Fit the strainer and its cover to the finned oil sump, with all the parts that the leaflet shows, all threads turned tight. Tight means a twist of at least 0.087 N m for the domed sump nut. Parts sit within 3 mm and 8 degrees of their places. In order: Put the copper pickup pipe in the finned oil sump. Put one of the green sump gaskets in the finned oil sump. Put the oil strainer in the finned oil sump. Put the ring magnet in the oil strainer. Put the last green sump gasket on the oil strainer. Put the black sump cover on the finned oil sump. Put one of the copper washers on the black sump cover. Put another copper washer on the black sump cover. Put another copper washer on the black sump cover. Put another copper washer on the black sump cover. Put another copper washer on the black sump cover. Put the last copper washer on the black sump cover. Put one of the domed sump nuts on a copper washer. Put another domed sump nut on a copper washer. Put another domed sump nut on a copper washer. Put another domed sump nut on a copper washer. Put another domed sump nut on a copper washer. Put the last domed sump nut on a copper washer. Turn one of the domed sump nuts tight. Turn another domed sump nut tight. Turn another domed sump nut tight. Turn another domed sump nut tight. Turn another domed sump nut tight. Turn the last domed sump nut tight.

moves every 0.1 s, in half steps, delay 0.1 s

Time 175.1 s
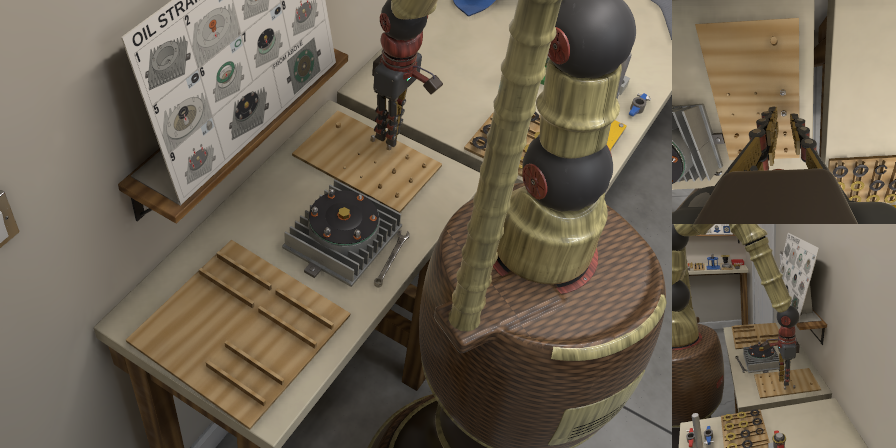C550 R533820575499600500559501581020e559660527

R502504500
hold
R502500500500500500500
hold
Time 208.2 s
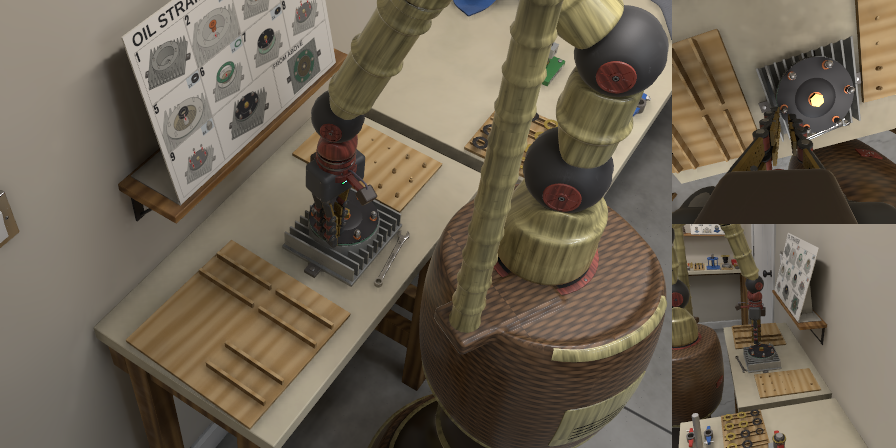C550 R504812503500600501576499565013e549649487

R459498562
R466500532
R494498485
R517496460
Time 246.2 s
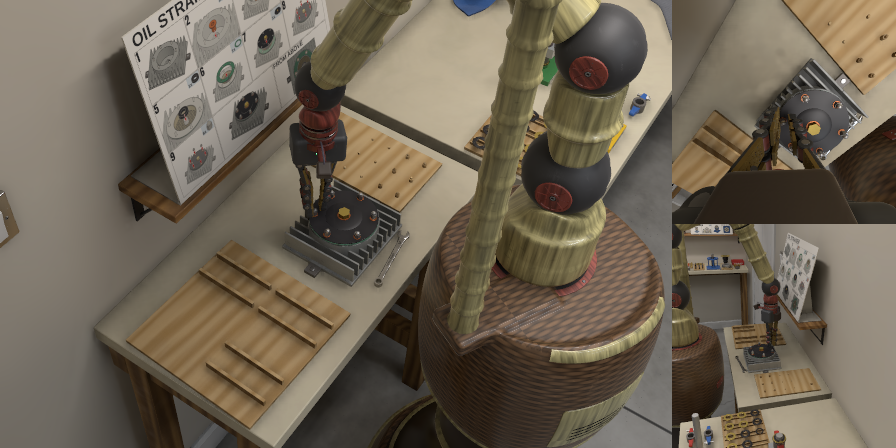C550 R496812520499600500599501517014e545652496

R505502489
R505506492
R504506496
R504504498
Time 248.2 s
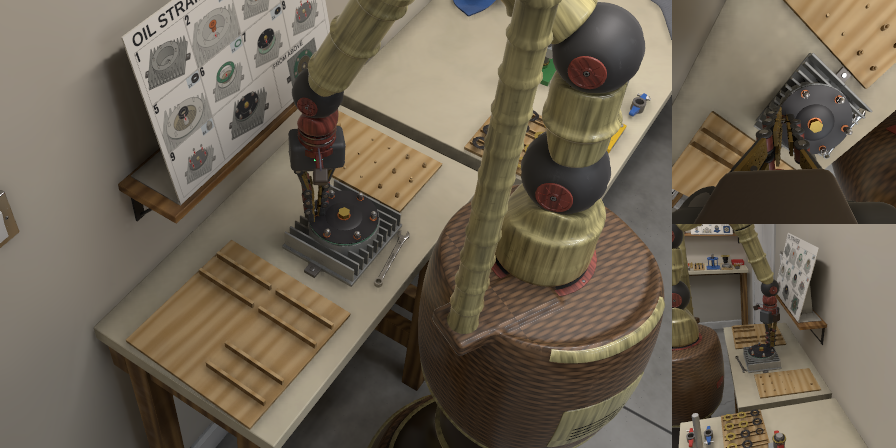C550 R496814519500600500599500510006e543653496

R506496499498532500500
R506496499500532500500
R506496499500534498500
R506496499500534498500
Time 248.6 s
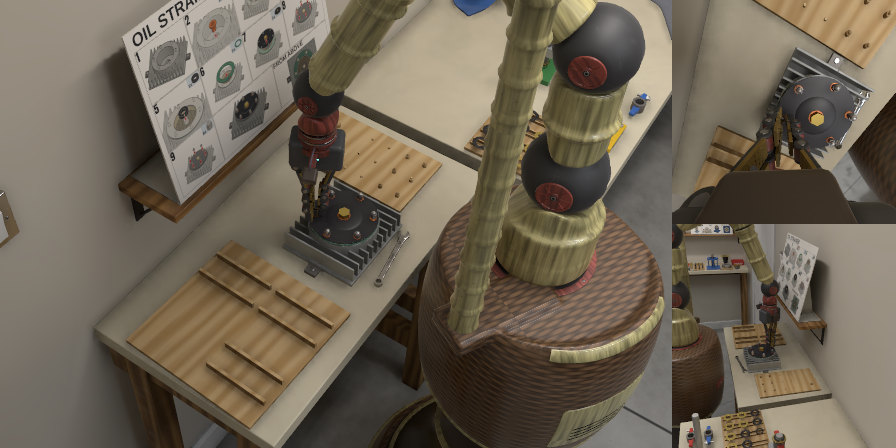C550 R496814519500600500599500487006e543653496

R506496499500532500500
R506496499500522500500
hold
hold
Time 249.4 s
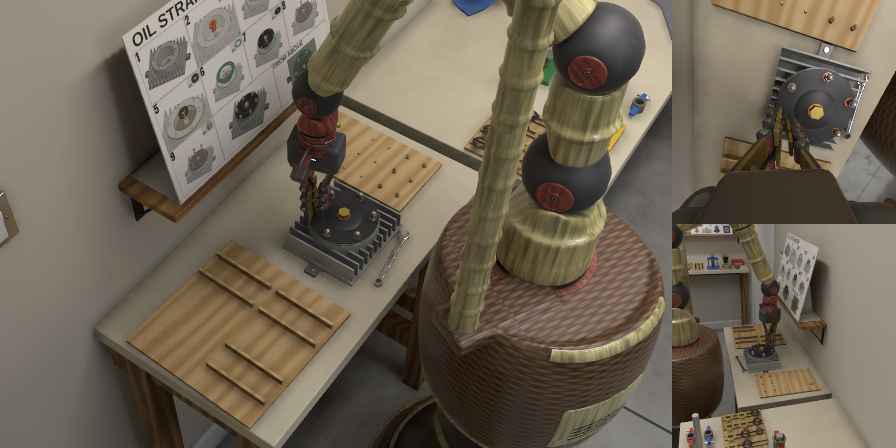C550 R496814519500600500595500470006e543653496

hold
hold
hold
hold
R502496498500500500511
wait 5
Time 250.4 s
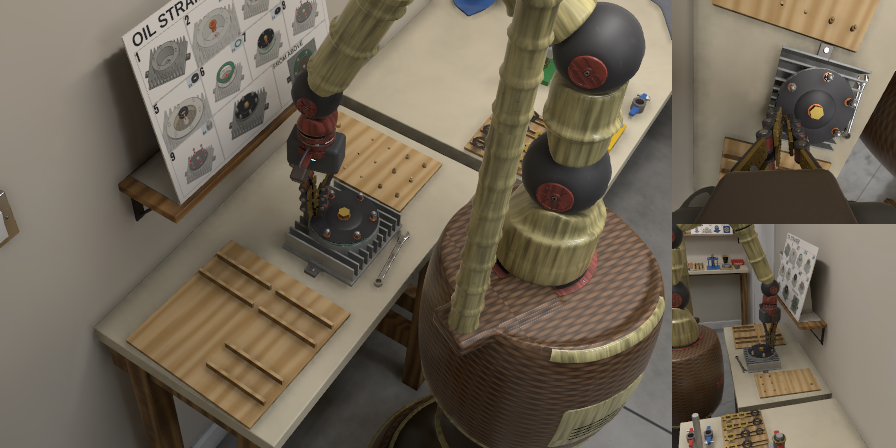C550 R496814519500600500595500470008e543653496

hold
R504486500500498500500
R508468499498494500496
R530456497500472500500
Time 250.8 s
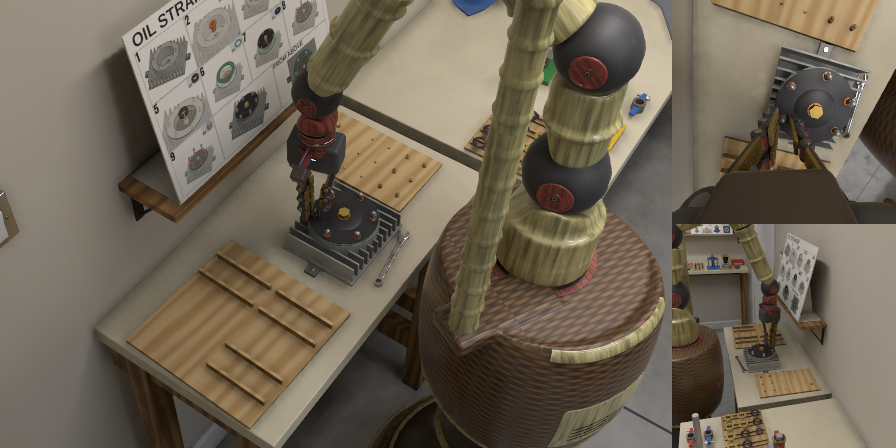C550 R496813518501600500596499470017e543653495

R561454495500442500500
R585466491500418500500
R597482493500404500500
R589502494500410498500
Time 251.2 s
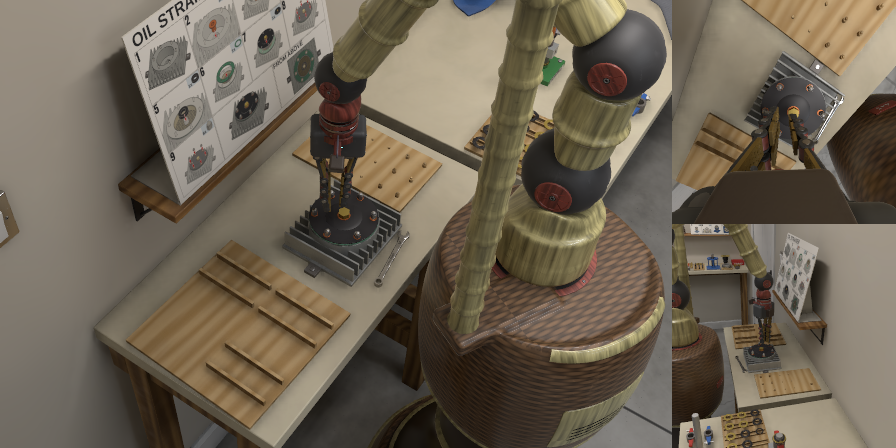C550 R507805517500600500600500509013e557646491

R569520496500430498500
R541528496500452498500
R520524498500470498500
R510516499500484498500
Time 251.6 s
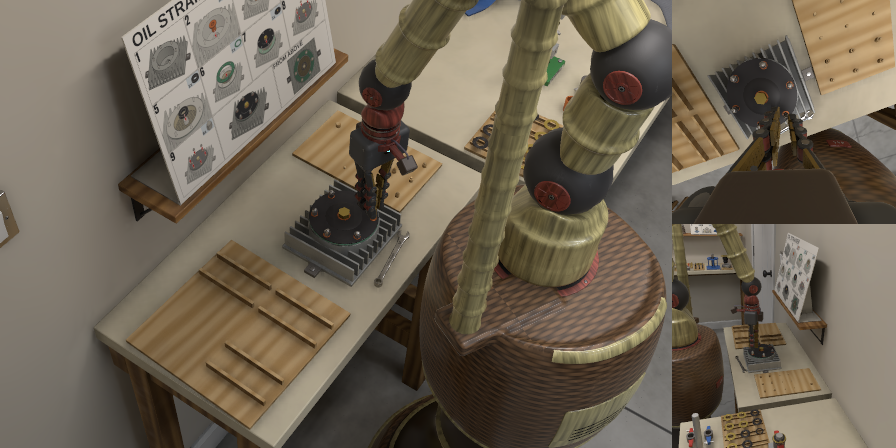C550 R521807516499600500582501557013e562646491

R506510499
R504504498
R504502498
hold
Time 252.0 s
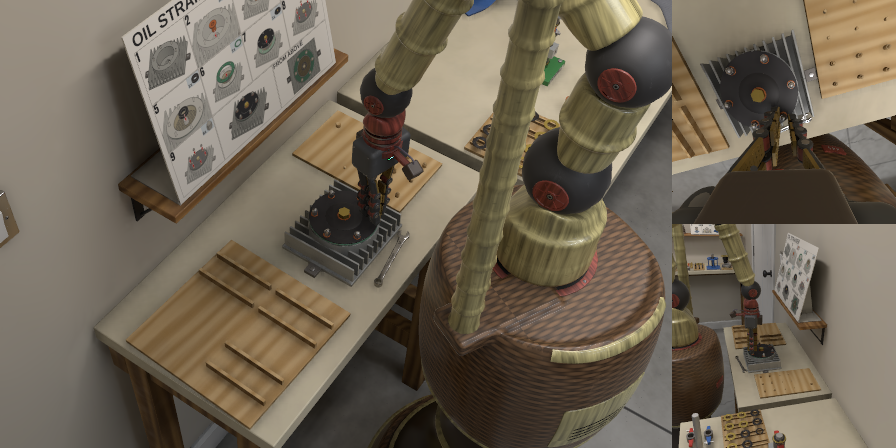C550 R523811516500600500576500565013e560647492

R502498500
hold
hold
hold
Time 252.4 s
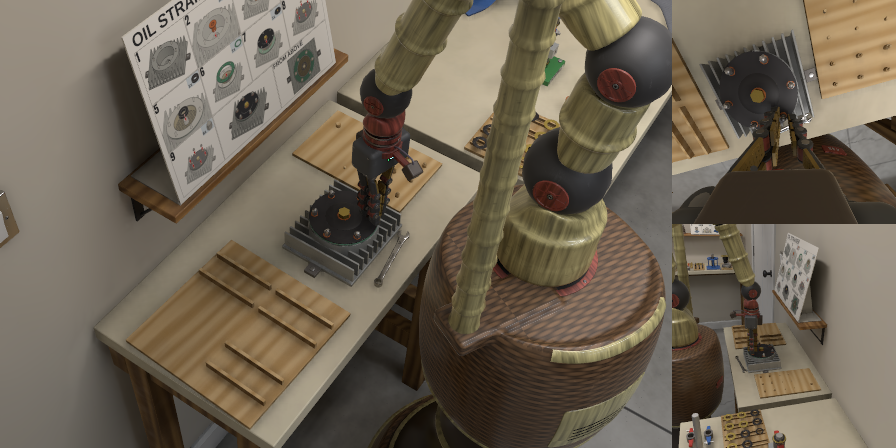C550 R523812516500600500576500565013e560647492

R505498492
R508498487
R522498482
R527498489
R495498526
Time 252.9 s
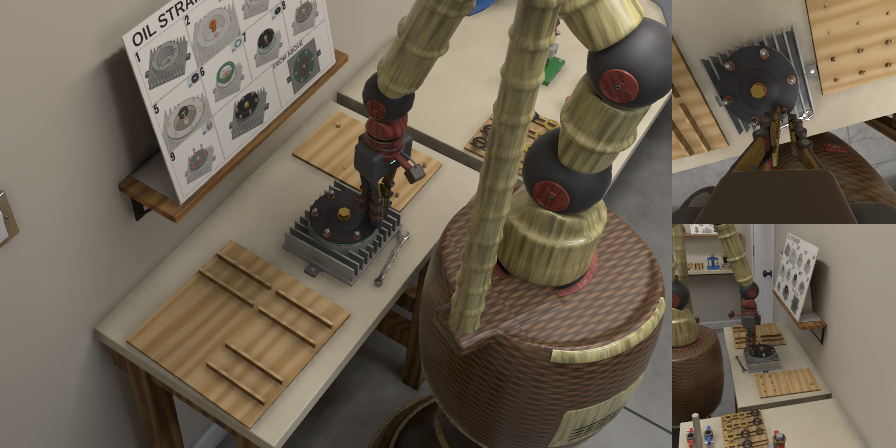C550 R524812514500600500576500565013e561647491

R464498554
R466498534
R493500487
R514500461
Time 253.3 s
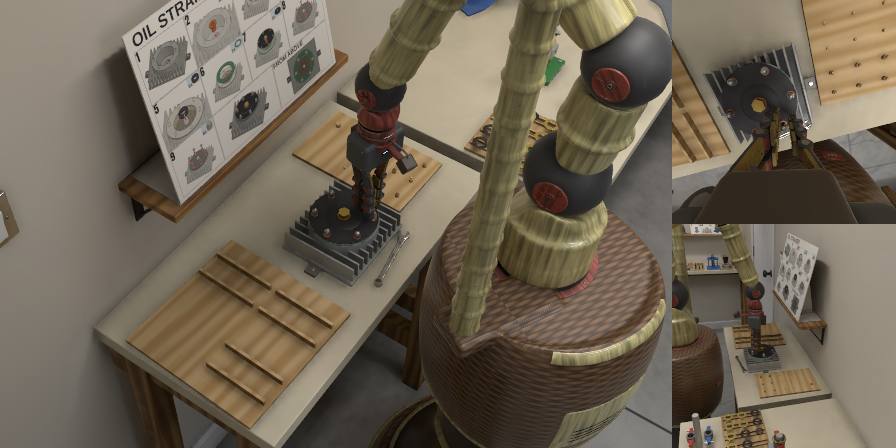C550 R520811519500600499576500565013e558648495

R523498460
R531498471
R531498491
R496498532
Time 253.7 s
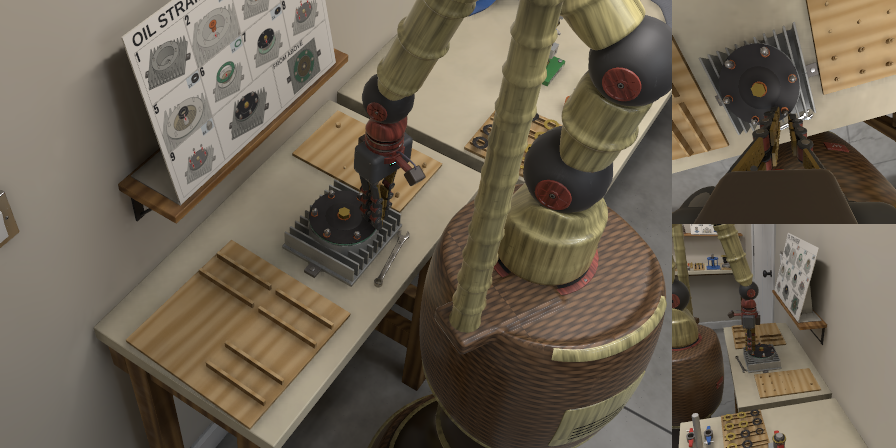C550 R525812513501600500576499565013e561647491

R461498560
R466498536
R491502487502500500500
R514500461
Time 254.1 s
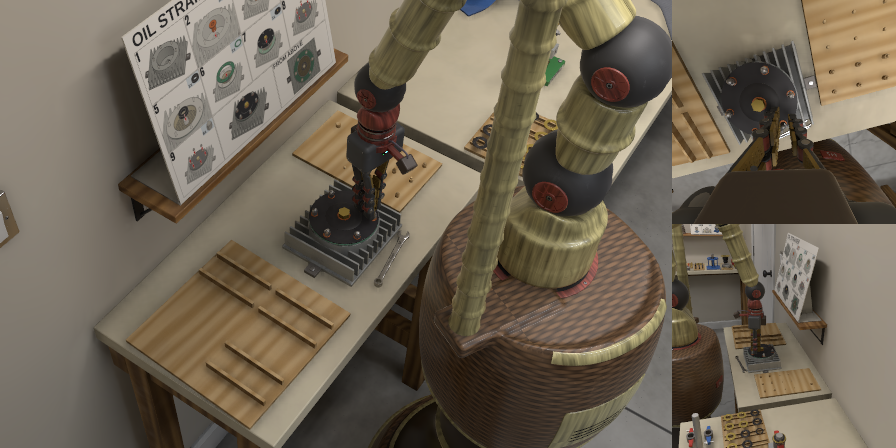C550 R520812519501600499576500565013e558648495

R524496460
R533496471
R529496491
R494498532
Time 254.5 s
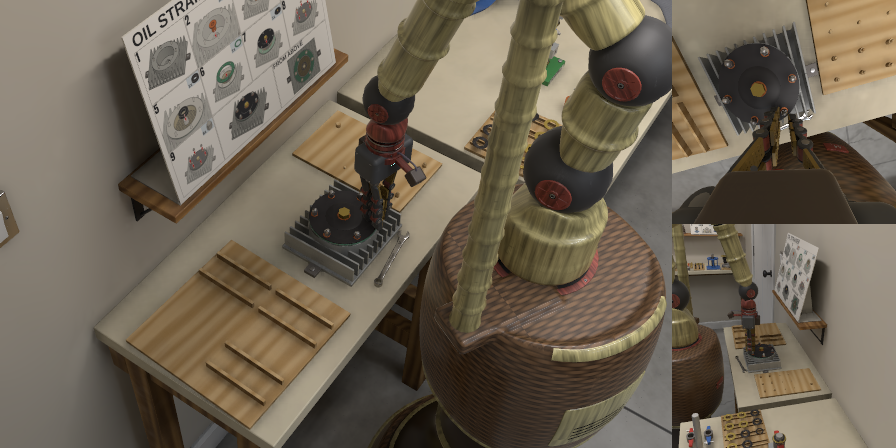C550 R525812513500600501576499565013e561647491

R463498558
R468500535
R491502487
R514500461
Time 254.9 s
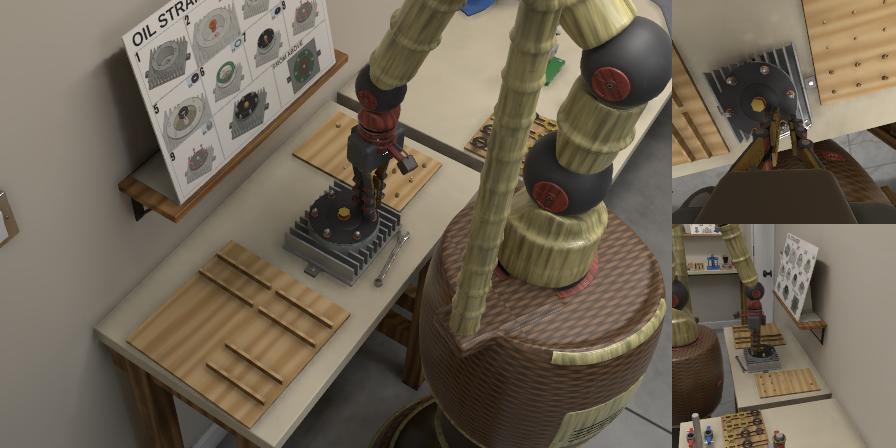C550 R520812519500600499576500565013e558648495

R524496460
R534498470
R531498489
R494498532
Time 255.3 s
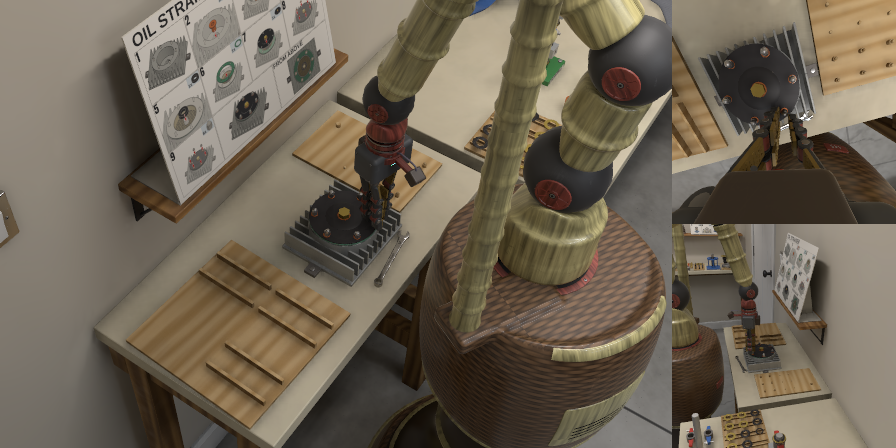C550 R525812513500600501576499565013e560647491

R461498560
R468498535
R493498487
R514498461
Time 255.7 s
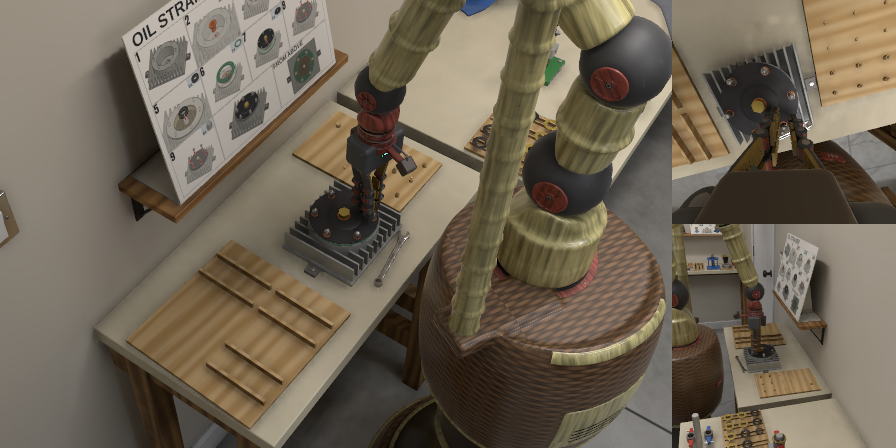C550 R520813519500600499576500565013e557648495

R524496460
R534496470
R531498489
R496498532
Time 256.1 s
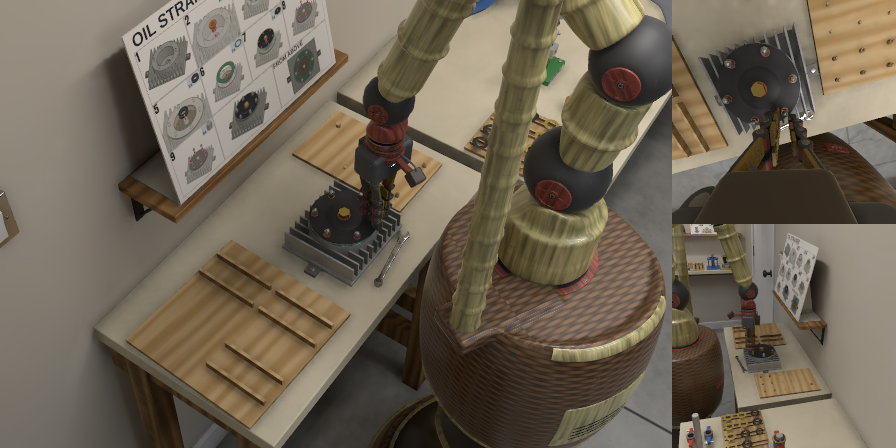C550 R524812513500600501576499565013e560647491

R461498560
R466500536
R491502487
R514500461
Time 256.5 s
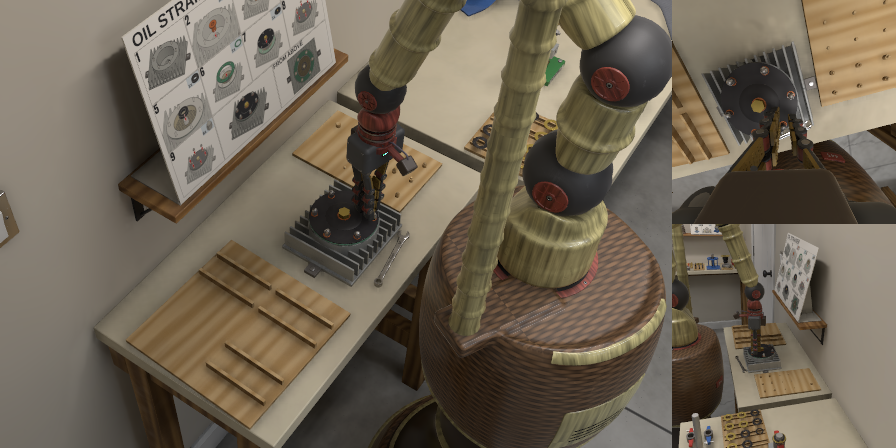C550 R520812519500600499576500565013e557648495

R526496461
R534496470
R531496491
R496498534
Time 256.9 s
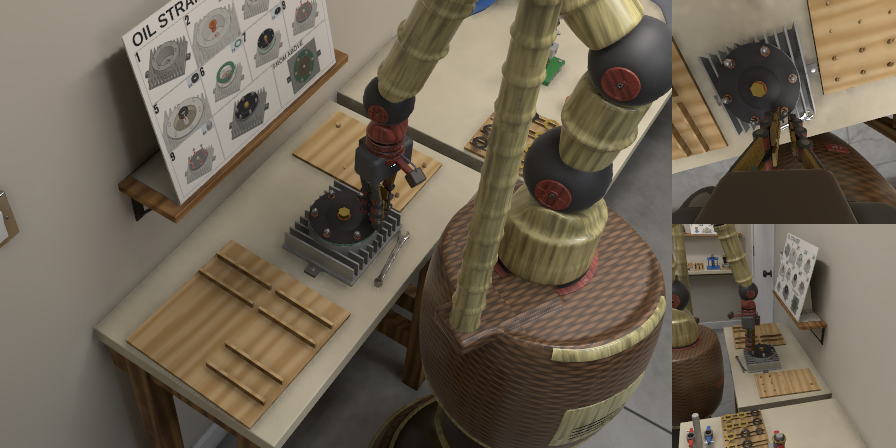C550 R525813513500600501576499565013e560647491

R461500562
R472502537
R496500500
R511504477
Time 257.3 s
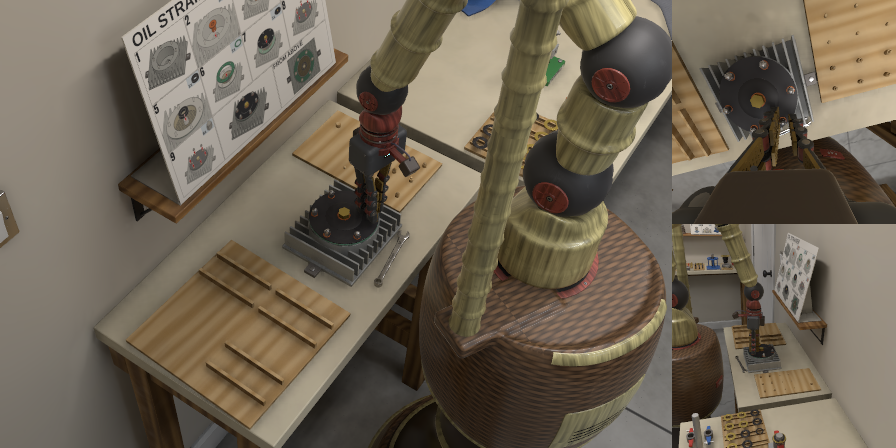C550 R522812518501600498576500565014e558648495

R509500473
R507498477
R512498479
R524496483
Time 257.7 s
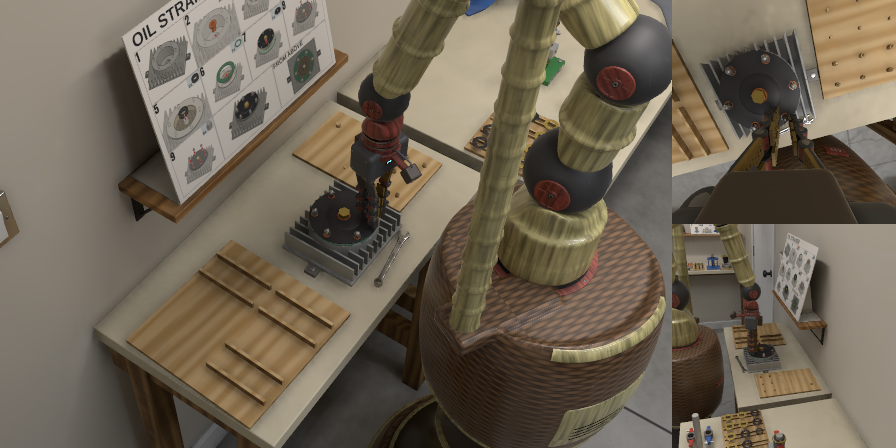C550 R522813515501600500576499565014e558648492

R529496493
R496496532
R463498558
R472498539
